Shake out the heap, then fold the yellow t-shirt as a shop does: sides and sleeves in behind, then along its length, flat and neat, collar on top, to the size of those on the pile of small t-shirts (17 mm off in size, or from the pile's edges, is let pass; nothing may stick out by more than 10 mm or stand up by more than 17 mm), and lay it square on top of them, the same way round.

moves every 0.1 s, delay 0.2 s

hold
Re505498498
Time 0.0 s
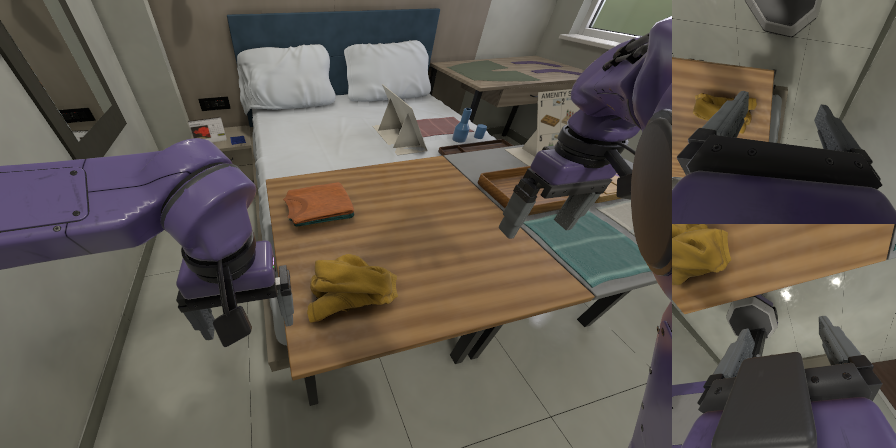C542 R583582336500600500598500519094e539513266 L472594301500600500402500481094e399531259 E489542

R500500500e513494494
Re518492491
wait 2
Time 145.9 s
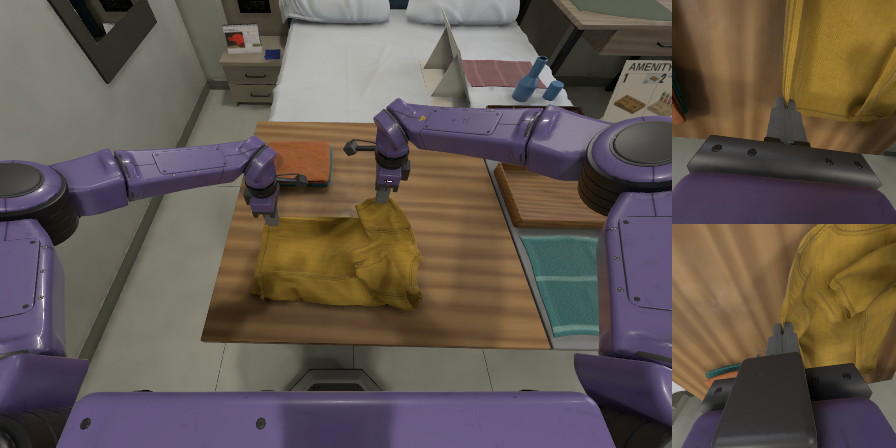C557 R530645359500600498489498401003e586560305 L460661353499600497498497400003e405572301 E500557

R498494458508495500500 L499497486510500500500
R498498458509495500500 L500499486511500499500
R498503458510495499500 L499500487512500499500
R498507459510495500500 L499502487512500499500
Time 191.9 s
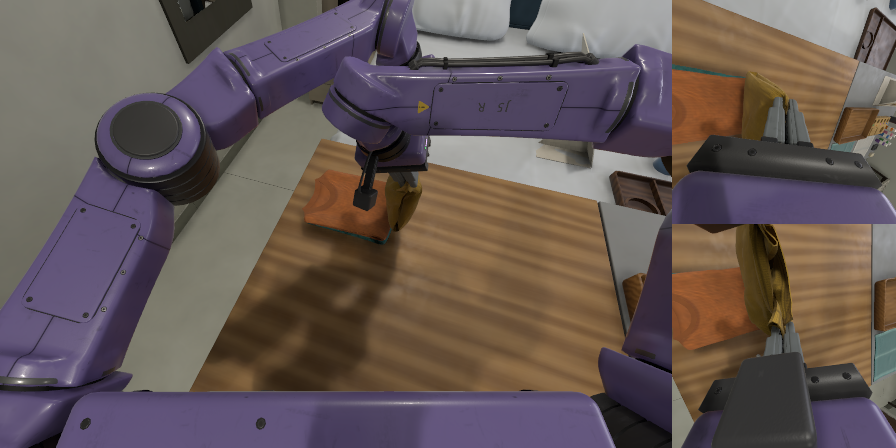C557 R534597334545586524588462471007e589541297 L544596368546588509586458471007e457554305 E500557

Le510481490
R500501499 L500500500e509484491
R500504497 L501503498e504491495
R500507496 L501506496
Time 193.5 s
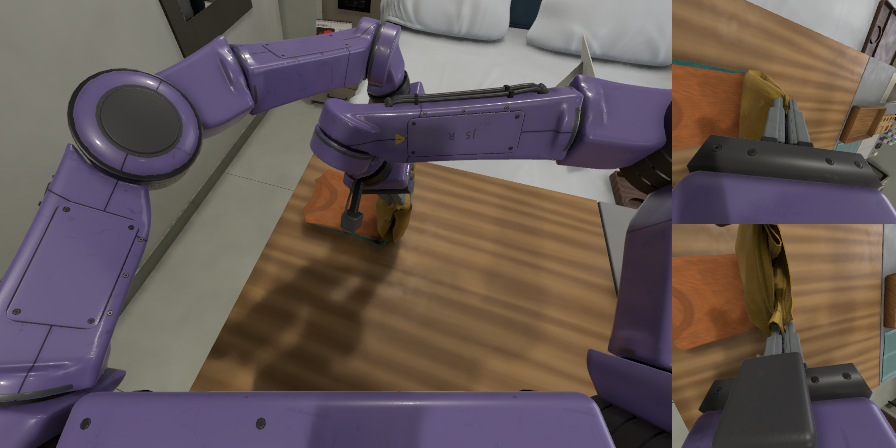C557 R529608332546586523587461471007e586547301 L541607365547588507585457471007e456547302 E500557

R485513505500501499500 L484514506
R485514505 L484514506498501500500
R485514505499500499500 L484514506
R485514505 L483514506
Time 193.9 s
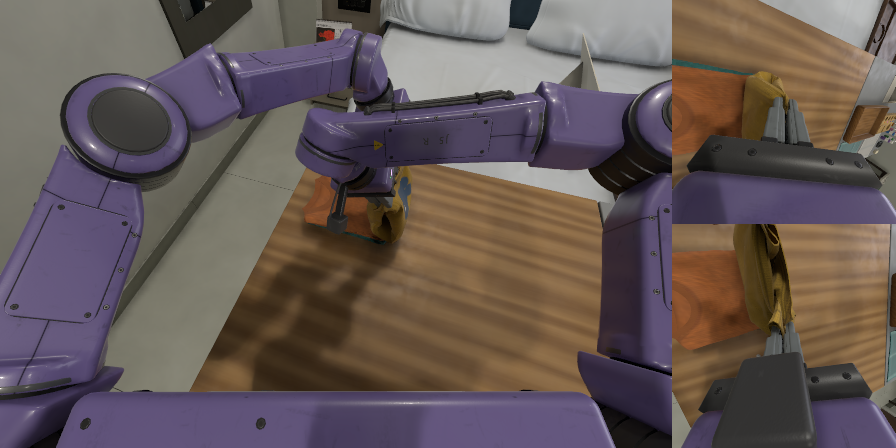C557 R525613334547585523587460470007e580550304 L535611367548588505585455471007e452549304 E500557

R485514505499500499500 L483514506499500499500
R485513505 L483514505499501499500
R485513505 L484514506498501499500
R485513505 L484514506
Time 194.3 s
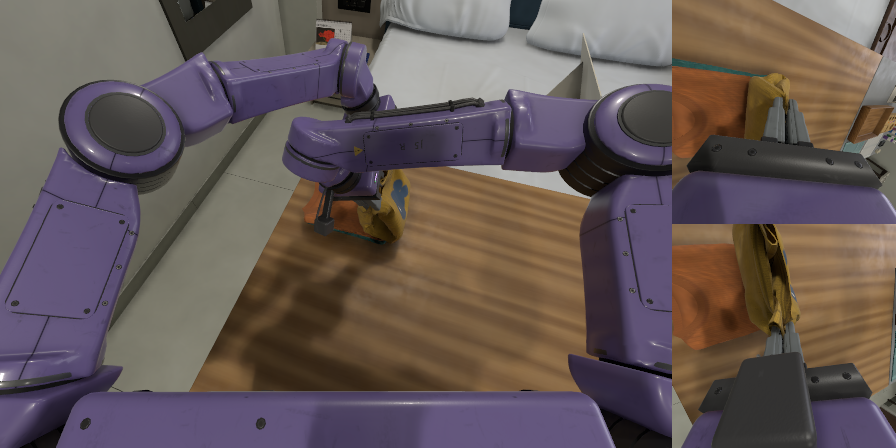C557 R520617335548585522586459471007e575553306 L530616369548588504585455472007e449551306 E500557

R485513505500500499500 L484514506
R485513505 L484514506499501499500
R485513505499501499500 L484514506
R485513505 L484515506498501499500
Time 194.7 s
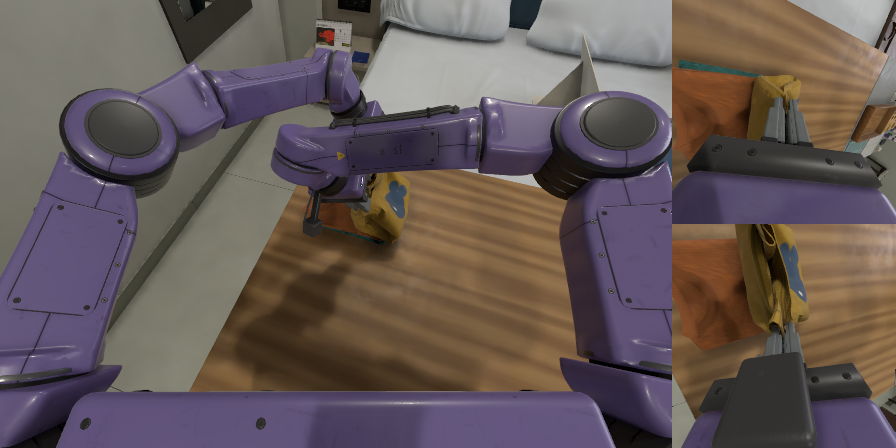C557 R515621337548585521586458471007e569555307 L525620371548587502584454472007e446554307 E500557

R486514505 L484515506
R486514505500500499500 L484515506
R486514505 L484515505499501500500
R485514505500500499500 L484515505499501500500
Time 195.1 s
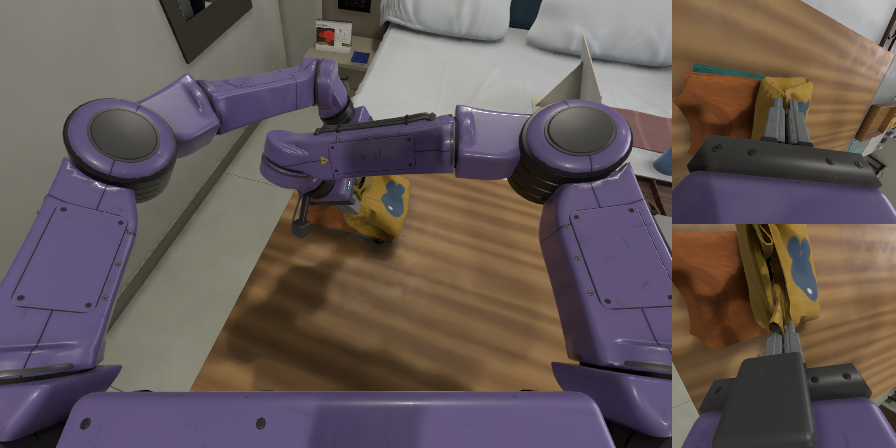C557 R510626339549585520586457471007e563558308 L520625373549587500584453472007e444558308 E500557

R485514505 L484515505498501499500
R485514505499500499500 L485515506
R485514505 L485514506
R485514505 L485514505499501500500
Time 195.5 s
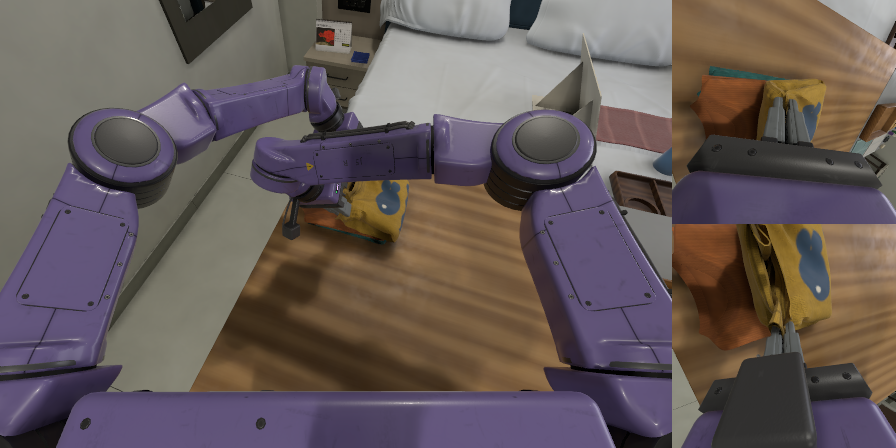C557 R506630341550584520585457471007e557562309 L515630375549587498583452472007e442561309 E500557

R485513506 L484514505499501500500
R485511505 L485513506
R485510505500500499500 L485512506499501499500
R486509505 L486510505
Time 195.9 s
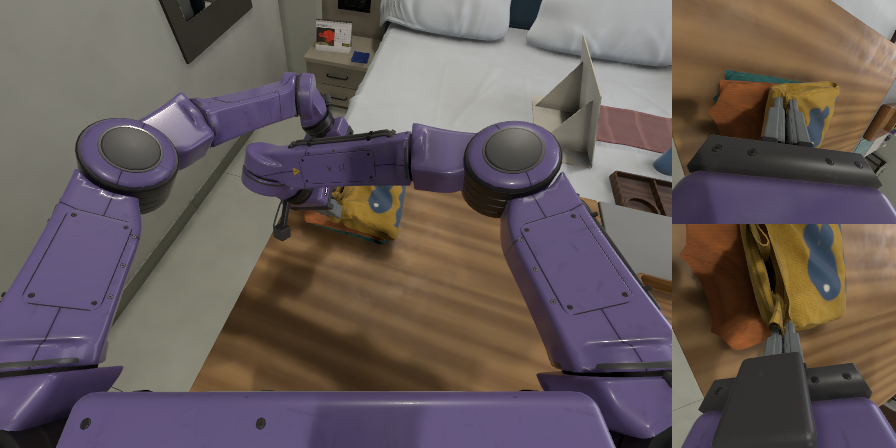C557 R501635342550584519585456471007e551565309 L510634377550587496583452472007e440565309 E500557

R487508504 L487509504499501499500
R489507504 L489507504499500500500
R491506503499501500500 L491506504499500500500
R492505503 L492506503e502502500
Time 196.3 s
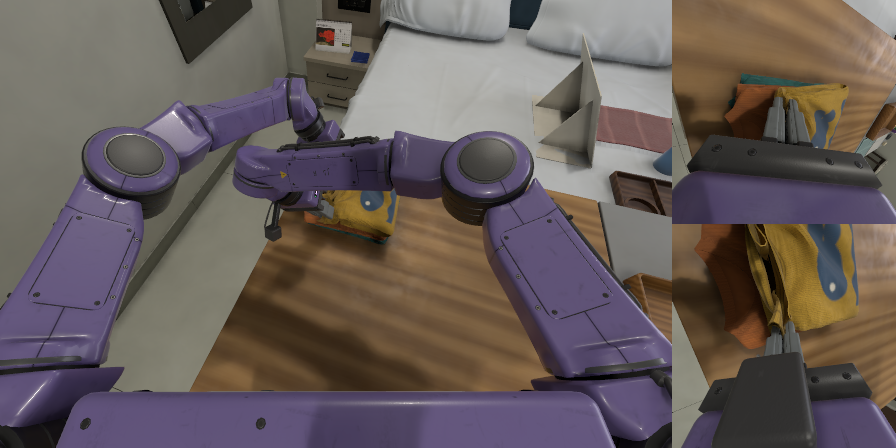C557 R497638344551584519585455472007e545568308 L505638378550586495582451472007e439568309 E500557

R493503503 L493504503e503501501
R494503502 L495503502e502500501
Le503501500
hold
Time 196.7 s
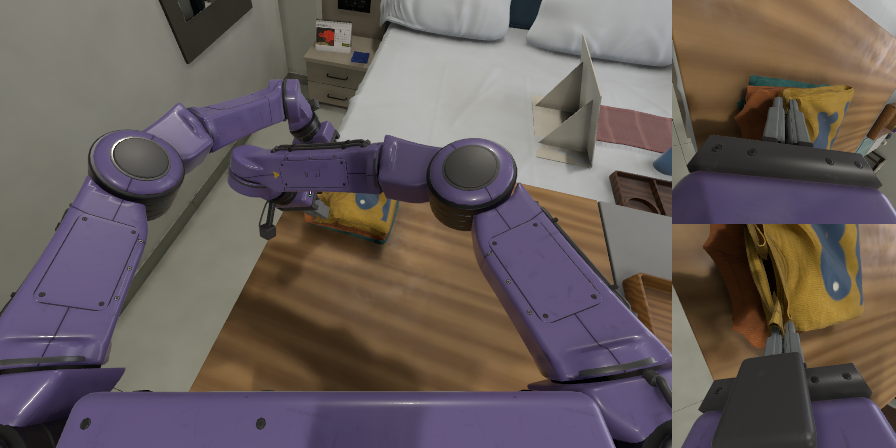C557 R494639345551584518584455471007e542569307 L503639379550586494582450472008e440569310 E500557

hold
L499501501
hold
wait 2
R498500501501499502509e503504502 L497501501500500500508
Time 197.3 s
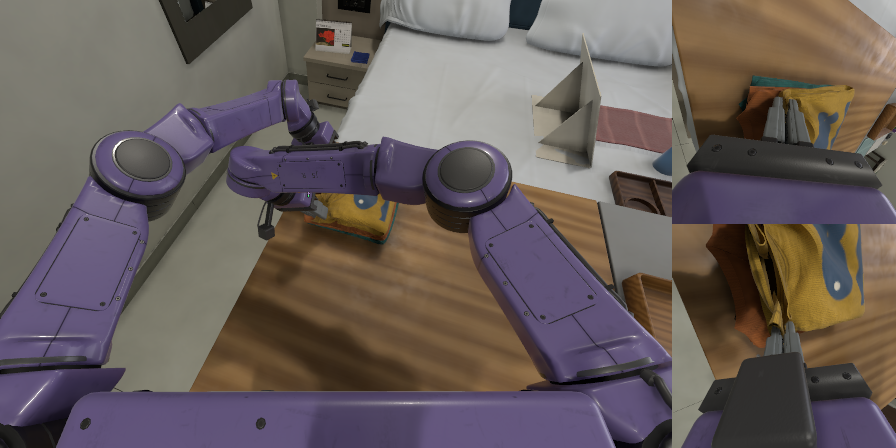C557 R493640345551584518584455471007e541570307 L502639379550586494582450472008e440569310 E500557

R496500502502499504523 L495501502500500501522
R493500503504499507500 L494500502501500501500
R492500503506499510511 L493499503501500502510
R491499503506499511500 L492499503502500502500
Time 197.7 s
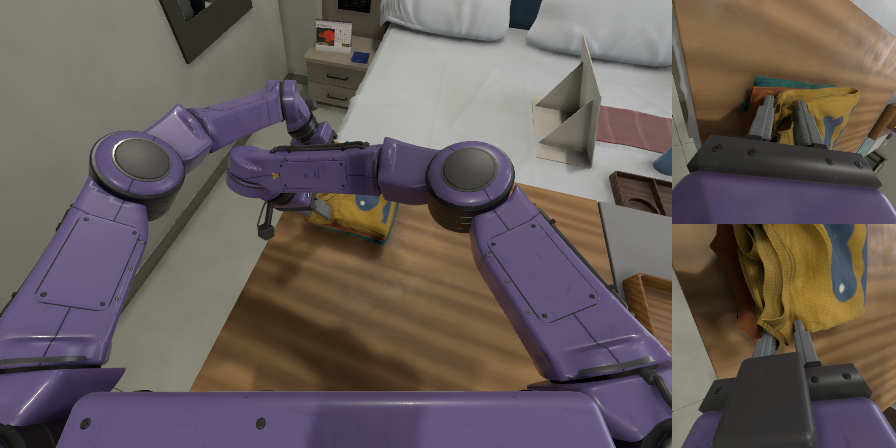C557 R493639345549585520586457471029e542571307 L501640380550586494582451472030e440569310 E500557

R490499504506499512500 L490500504
R487496505507500512500 L488498504502499502500
R485494505507500512500 L486496504502499502500
R483493506507500512500 L484495505502499502500
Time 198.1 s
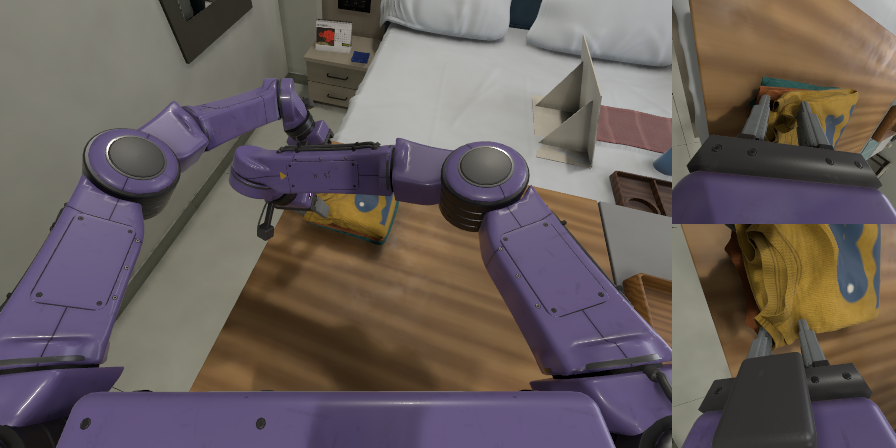C557 R490639346539589526590469470040e546572308 L499639381548587496583453472040e438569309 E500557

R482494506506499511500 L482495506502499502503
R481494507505499510500 L481496506
R481493507505500509500 L482495506501500501500
R483489506 L483491506
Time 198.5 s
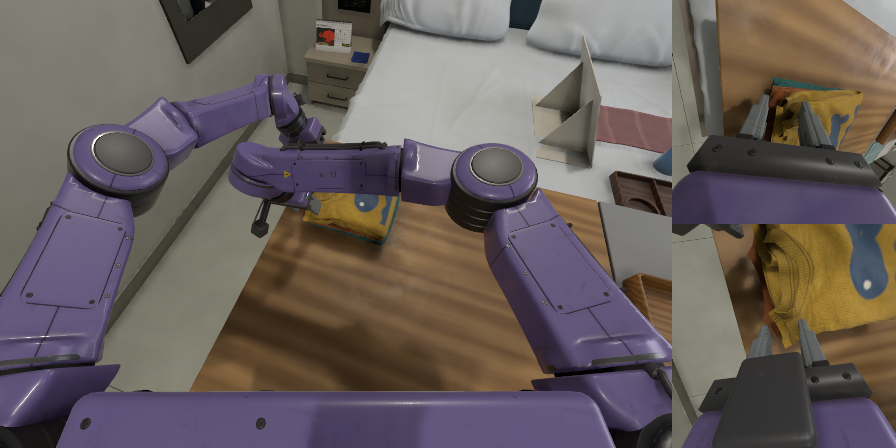C557 R484637348527591532593483468040e549573309 L494638382546589499585455472043e436567309 E500557

R486484504502500504500 L486485505
R490476503 L490477503500500501500
R494471501 L493471502
R502472496500500501500 L495474500
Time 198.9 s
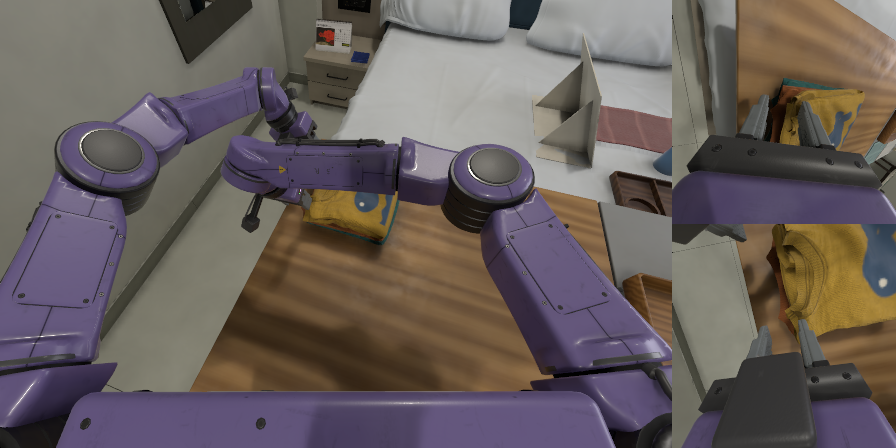C557 R479633350521591536594491468040e548573308 L488635384546589499585456471043e434566309 E500557

R511476490499500502496e517490503 L494482499501500501497
R522476482497500504500 L492488497
R531474475496500506494 L489490497501500501500
R541472469496500507500 L487489496502499501500e486483494
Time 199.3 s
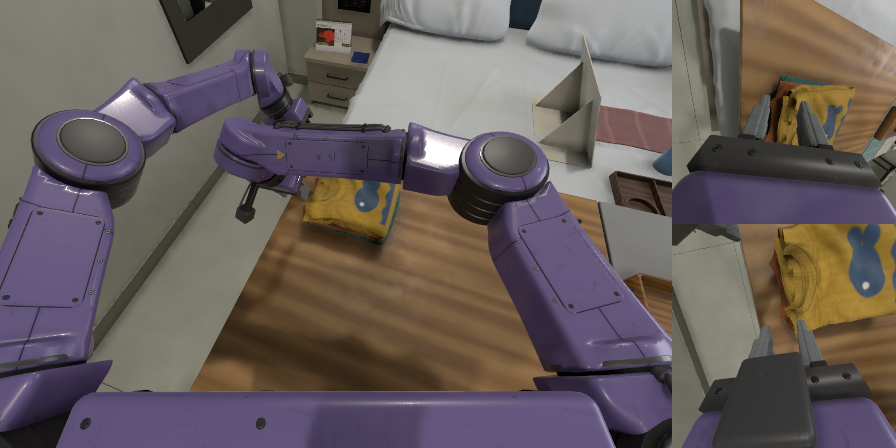C557 R480625348519592535594492468036e550569309 L486628384545589500585457471040e432561308 E500557

R548472466495500507500 L485487495502499502497
R555476467494501506500 L484486494502499502500
R559481469494501505496 L483486494502499502500
R562487471494501503500 L483486494502500502500
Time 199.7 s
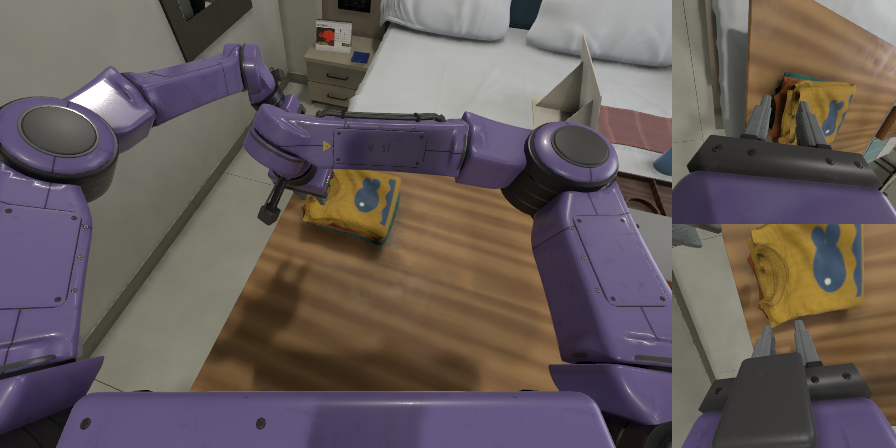C557 R492616339512594531595498469031e566566309 L482624383544590502586459471037e428556307 E500557

R563490471493500502500e565502479 L482486494502500502497
R565492471493500502500 L482486494502500502500
R566493472493500501496 L482486494502499502500
R568494472493501501500 L483486495502499502500
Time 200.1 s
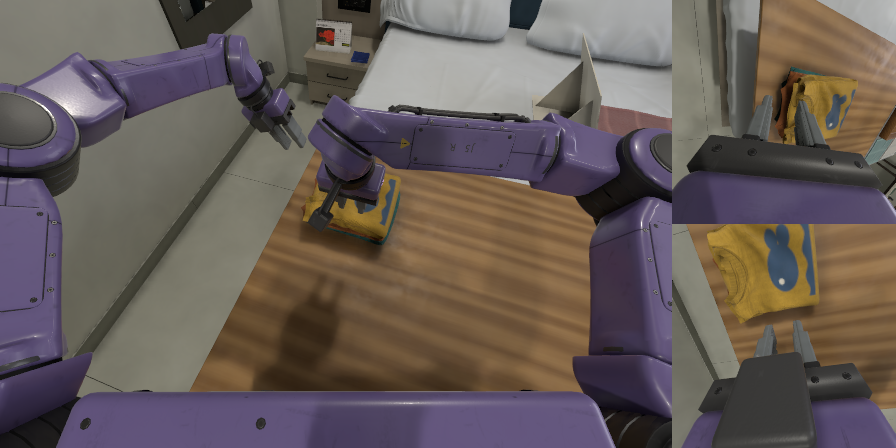C557 R512611330508596525595501468027e588565305 L477619381542591504587461470034e423551304 E500557

R569495473493501501500 L484486495502499502497
R567496474494500501500e558505449 L484487495502500502500
R562497477494500501500e551506448 L485488495502500502500
R552499481495500501500e540506453 L488490495
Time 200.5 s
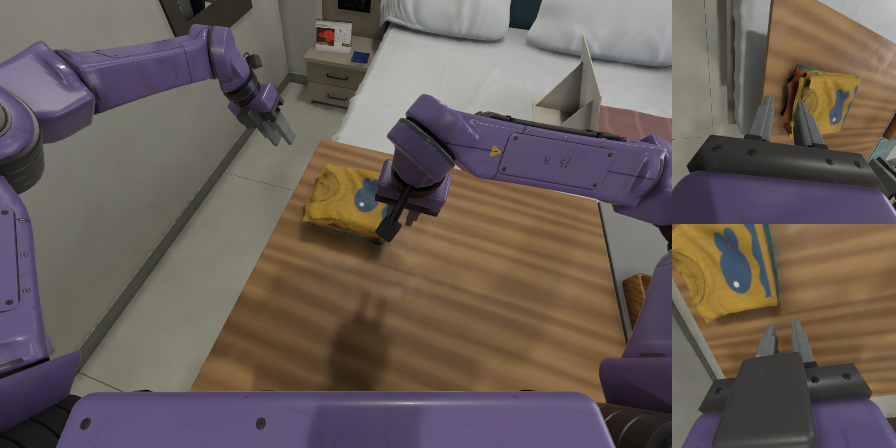C557 R533610322506598519595501468023e608566293 L471615380540591507588464471031e418547301 E500557

R539500486496500500497e529505463 L490492497501500501500
R524500491497500500500
hold
hold
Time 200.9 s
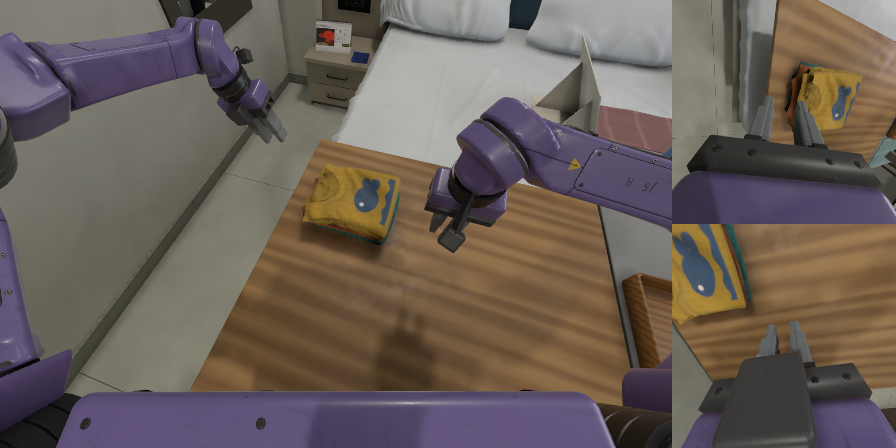C557 R549609316504599514595501468020e623568278 L467612378538592508589466470031e414544298 E500557

R502501500
hold
R501500500
hold
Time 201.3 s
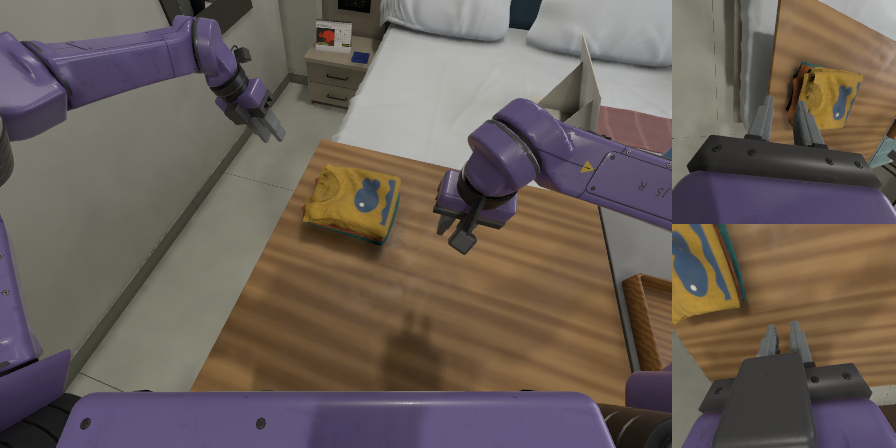C557 R551609315504599513595500468020e625568275 L467612378538592508589466470031e414544298 E500557

hold
L501502495499500498500
L502504490497501495500
L505509483494502490500
L507513477491502486497
L509516473489503484500
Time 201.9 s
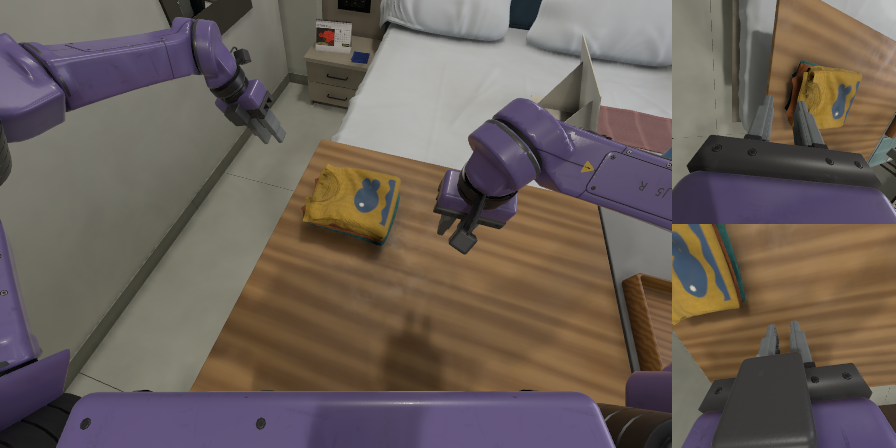C557 R551609315504599513595500468020e625568275 L467612377540591507588464470031e413544298 E500557

L510517471488503483500
L511518471488504483500
L513519471488504482500
L513521471489504483500
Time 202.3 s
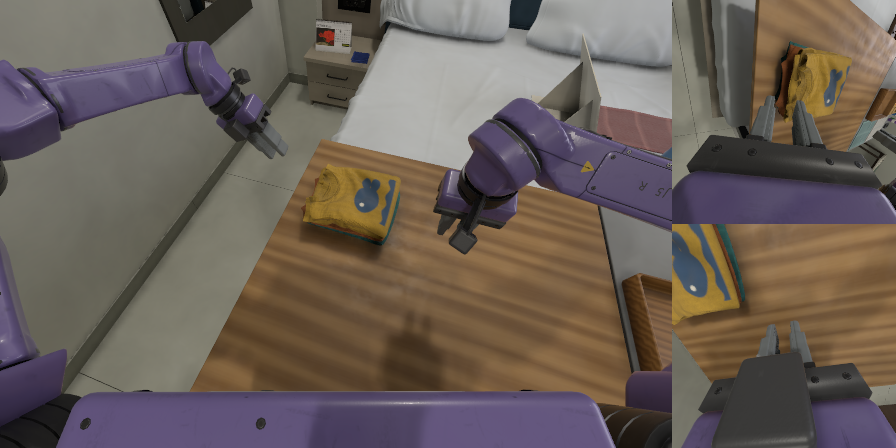C557 R551609315504599513595500468020e625568275 L470617369554584497580448472028e407549297 E500557

L514523471489504484500
L515525471490504485500
L515526472491504486500
L514522477492504488500e494528500
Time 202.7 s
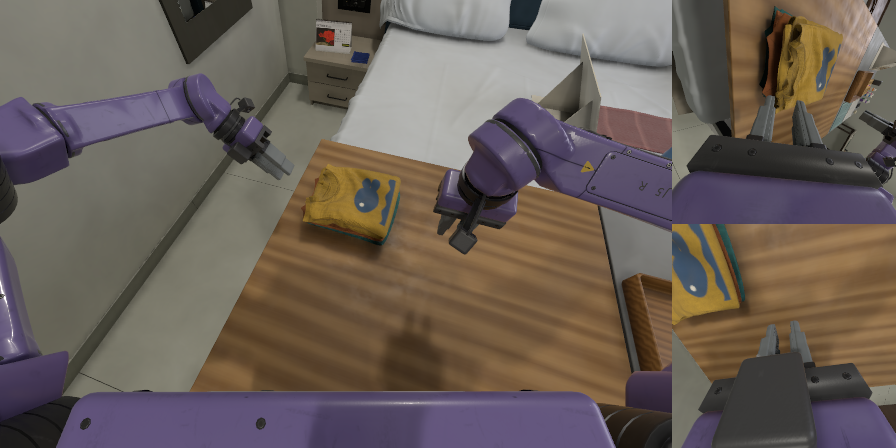C557 R551609315504599513595500468020e625568275 L474624360568572484568430477028e402558297 E500557

L511518483494503491500e497523501
L507511489e497517500
Le498507499
hold
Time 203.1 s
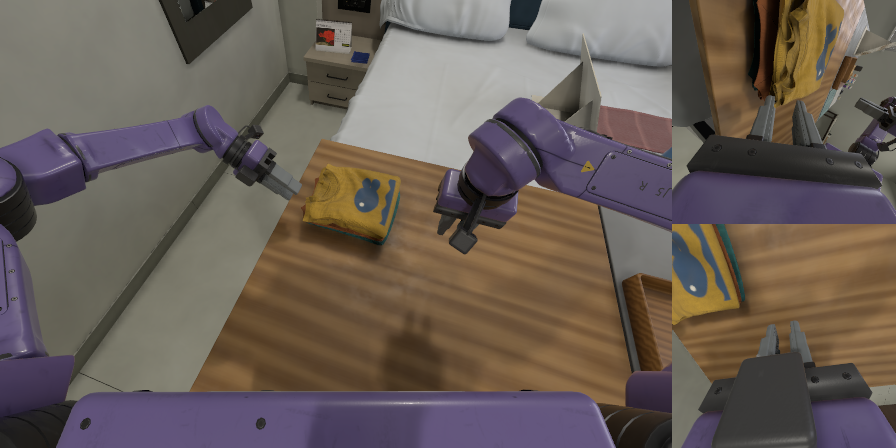C557 R551609315504599513595500468020e625568275 L478631352576560475557420481028e400566297 E500557

hold
hold
hold
L501500499
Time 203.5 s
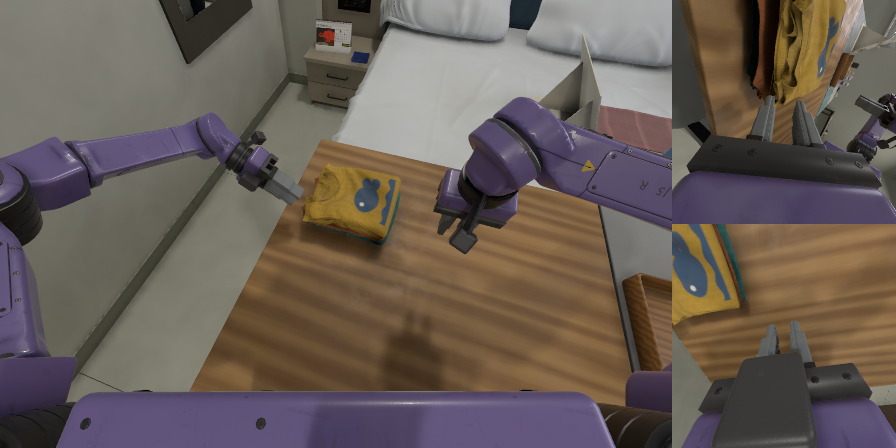C557 R551609315504599513595500468020e625568275 L479632351577558474555418482028e400568297 E500557

L504499498
L507499496
L509498495
L510499494
L510499494
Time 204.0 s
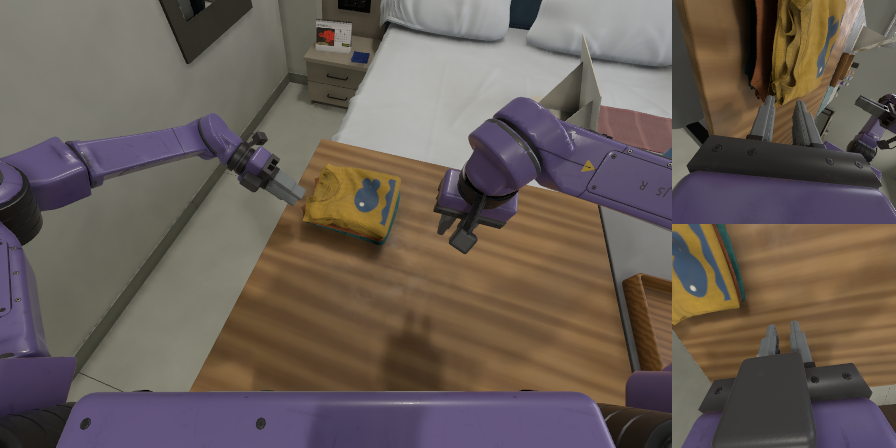C557 R551609315504599513595500468020e625568275 L481632350577558474555418482028e400568297 E500557

L510499494
L510500494
L510502495
L509505495
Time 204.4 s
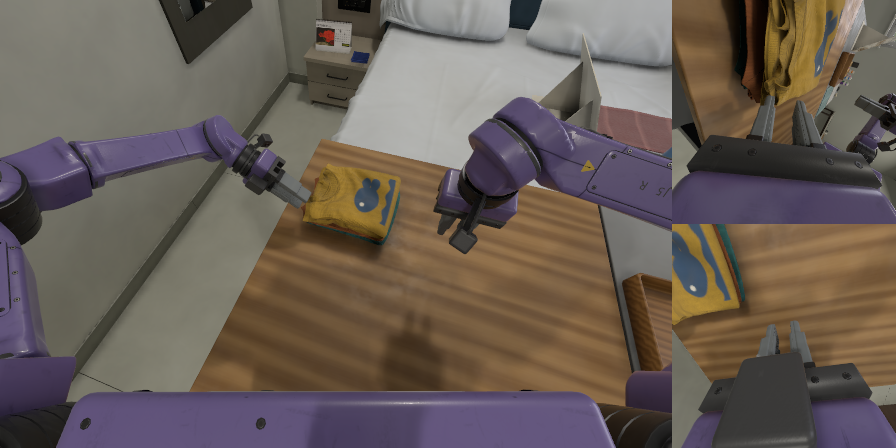C557 R551609315504599513595500468020e625568275 L484632348577558474555418482028e400567297 E500557

L507508496
L505510498
L503510499
L502508500
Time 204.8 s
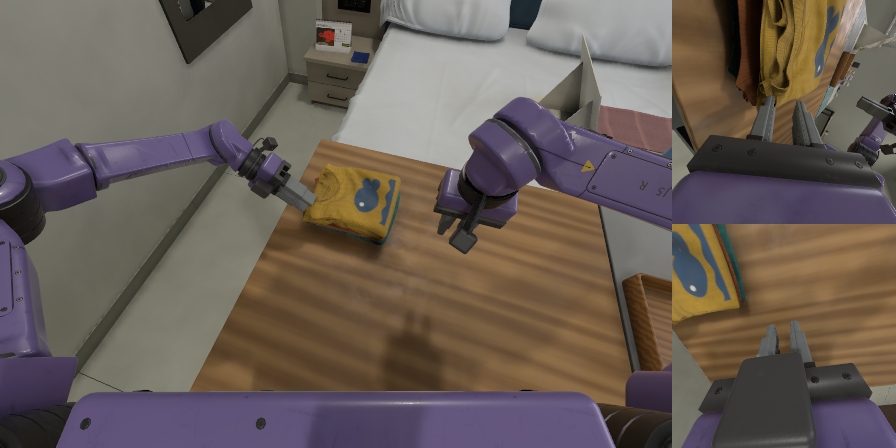C557 R551609315504599513595500468020e625568275 L486634347577558474555418482028e400568298 E500557

hold
hold
hold
hold
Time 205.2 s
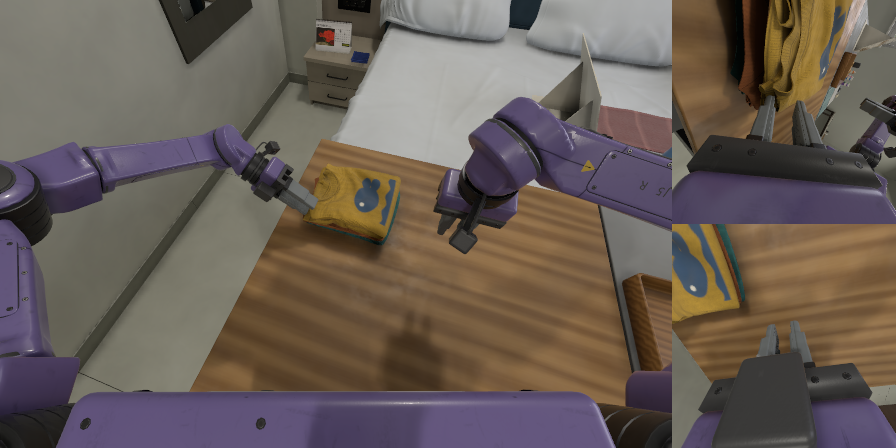C557 R551609315504599513595500468020e625568275 L487636347577558474555418482028e401569298 E500557

L502501499
L504501498
L506501498
L506500498500500499490
L505500498
L504500498
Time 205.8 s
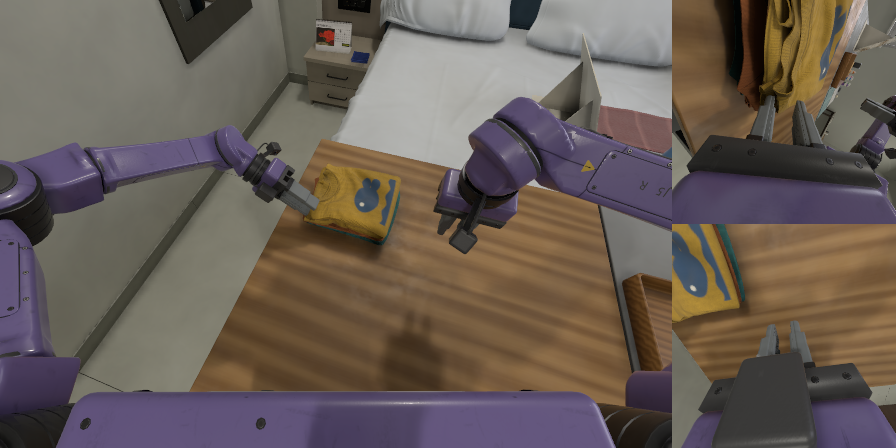C557 R551609315504599513595500468020e625568275 L488636346577558474555418482028e401570299 E500557

hold
hold
hold
L500500500500500500493
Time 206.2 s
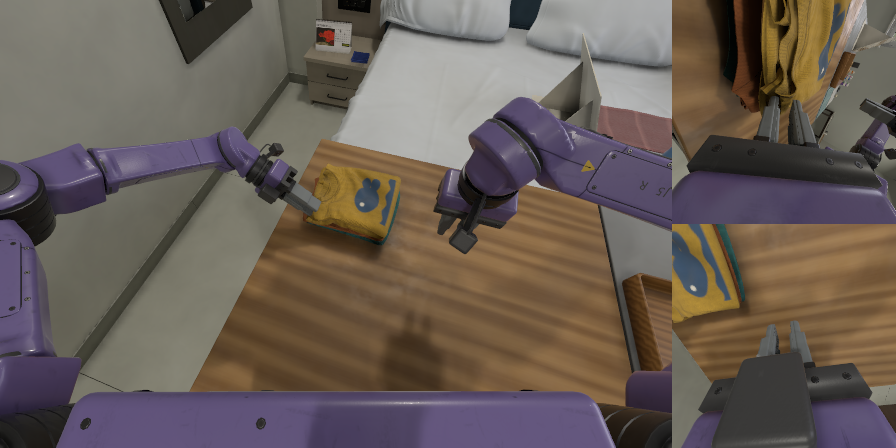C557 R551609315504599513595500468020e625568275 L490636346578557474554418482018e402570299 E500557

hold
hold
L500500500500500500497
hold
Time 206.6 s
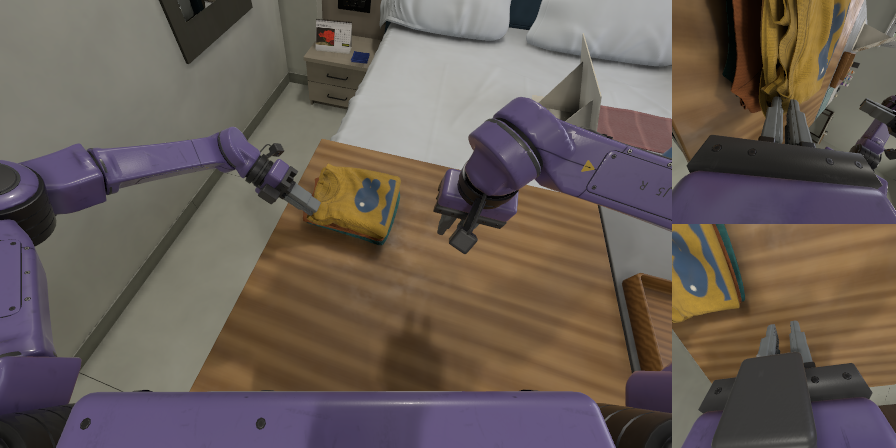C557 R551609315504599513595500468020e625568275 L490636346578557474554418482011e402570299 E500557

L500500500500500500505
hold
hold
hold
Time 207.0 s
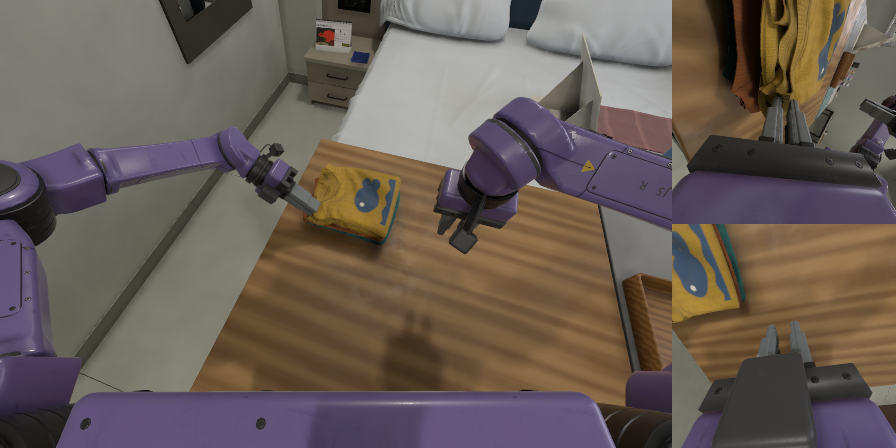C557 R551609315504599513595500468020e625568275 L490636346578557474554418482010e402570299 E500557

hold
hold
hold
hold
hold
hold
hold
hold
hold
hold
hold
hold
hold
hold
hold
hold
hold
hold
hold
hold
hold
hold
hold
hold
hold
hold
hold
hold
hold
hold
hold
hold
hold
hold
hold
hold
hold
hold
hold
hold
hold
L500500500500500500495
L500500500500500500495
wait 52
L499499500
L498498501
L497497501
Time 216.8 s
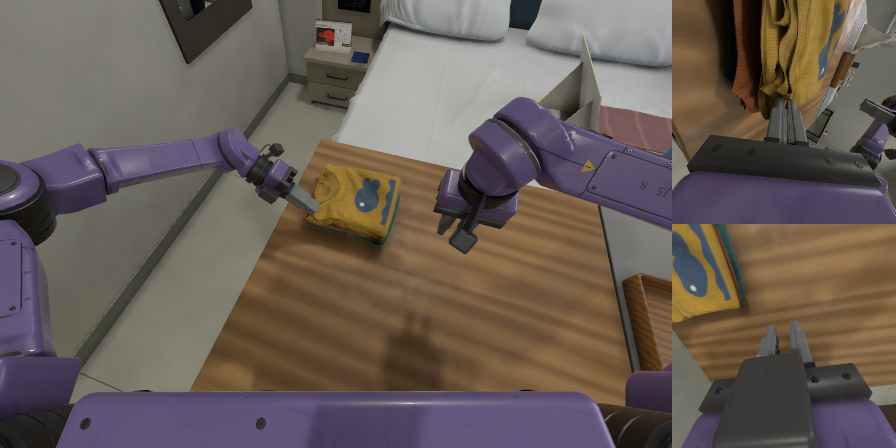C557 R551609315504599513595500468020e625568275 L490636346578557474554418482003e402570299 E500557

L496496502
L495497502
L494497503
L493499503
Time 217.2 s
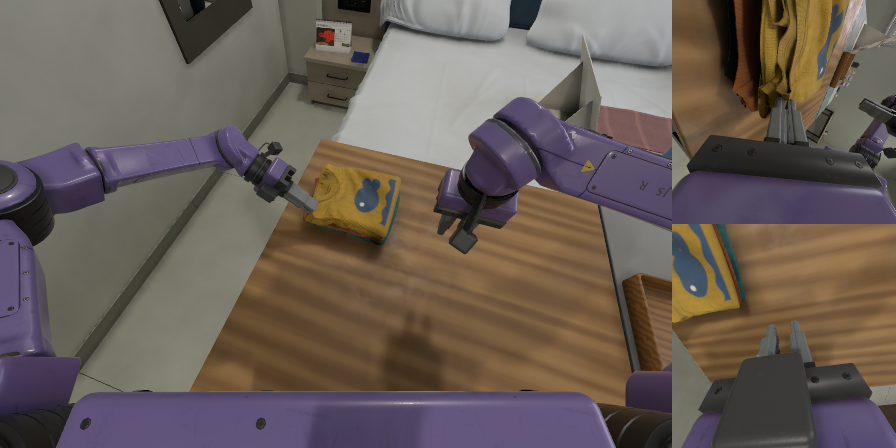C557 R551609315504599513595500468020e625568275 L489635346578557474554418482003e401570299 E500557

L493499503
L493500503
L494500503
L494501503
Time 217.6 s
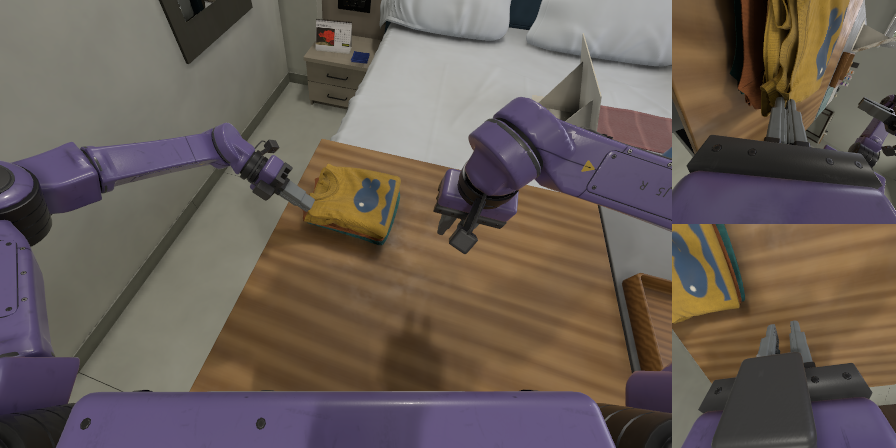C557 R551609315504599513595500468020e625568275 L487635347578557474554418482003e401570298 E500557

L494501504
L494501503
L495501503
hold
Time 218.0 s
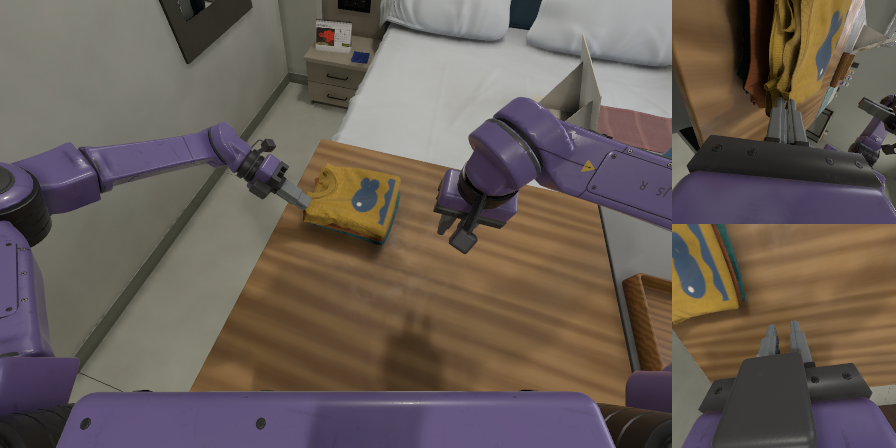C557 R551609315504599513595500468020e625568275 L485635349578557474554418482003e401570298 E500557

hold
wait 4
L499501501
L498503501
L497505502
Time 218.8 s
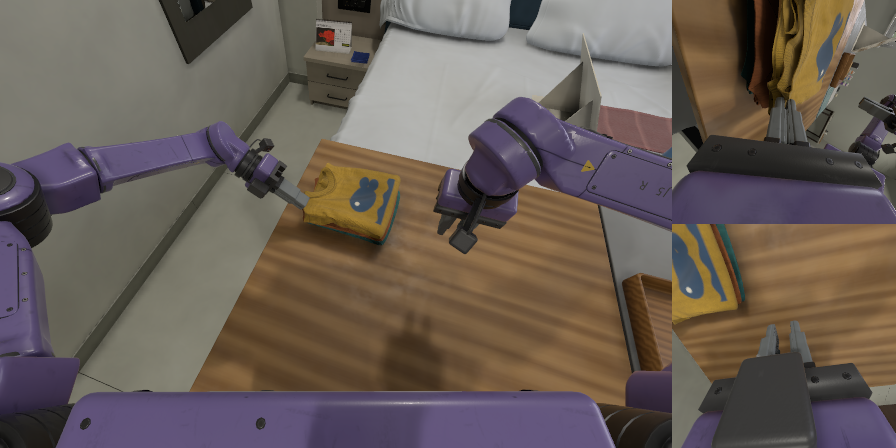C557 R551609315504599513595500468020e625568275 L484635349578557474554418482003e401570298 E500557

L497506501500500500511
L497505501
hold
hold
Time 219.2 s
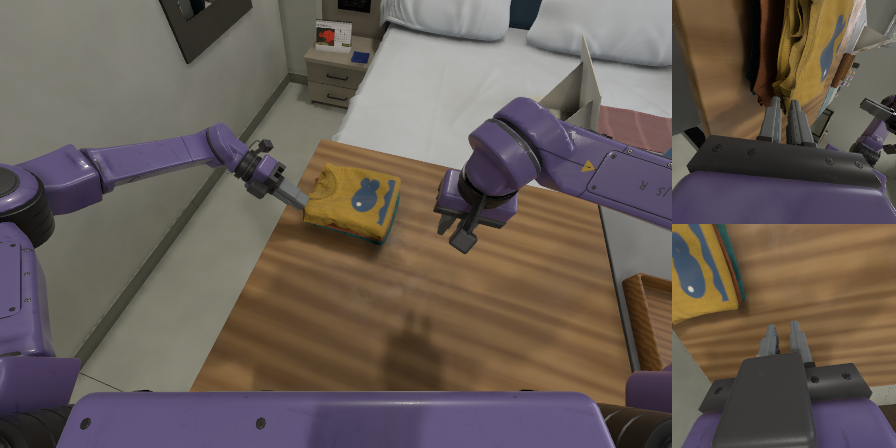C557 R551609315504599513595500468020e625568275 L483637350578557474554418482014e401571298 E500557

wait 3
L497499501
L492497503500500500504
L485494507500498500500
L481492512500496501504
